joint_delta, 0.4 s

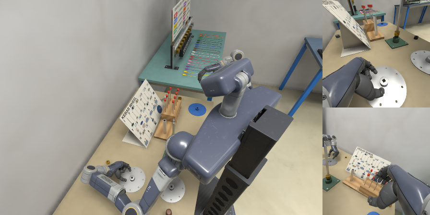R joints 84 68 -34 108 116 -102 -1, 332 -291 1082, 0 42 -91, 79 55 26, 50, tips 15 14 124, 21 80 125, 4 79 126, -12 80 122, -28 82 109. L joints 86 59 -81 71 102 -103 -63, 328 382 777, -44 -24 -87, -49 87 0, 28, tips 15 -17 125, 15 -77 126, 6 -44 74, -10 -41 66, -22 -39 59. Torso joints 489. Base. Camera -149 499 1753, 54 -46 -71, -67 -74 -4

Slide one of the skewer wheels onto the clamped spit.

R501497498501498500498499t500500500i500499501m500500500r500500500l500500500 L536457459513467530473498t500499500i500501500m500501500r500500501l500501500 T502 B500500500
